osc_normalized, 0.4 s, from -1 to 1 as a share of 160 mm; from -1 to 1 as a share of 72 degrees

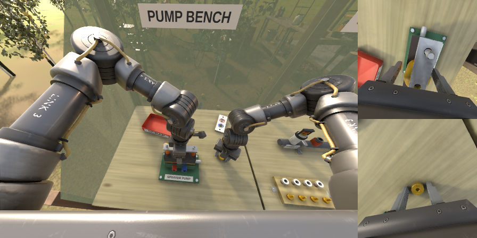R 388 -235 13, 0 0 -100, -57 -82 0, 46. L 362 -6 128, 0 0 -100, -100 9 0, 78. Base. Head 0 50. Camera 127 0 648, 64 0 -77, 0 -100 0

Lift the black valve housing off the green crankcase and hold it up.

[0.000, 0.000, 0.000, 0.000, 0.000, 0.000, 0.16, 0.002, 0.002, -0.081, 0.000, 0.000, 0.000, -0.42, 0.000, 0.000, 0.000, 0.000, 0.000]
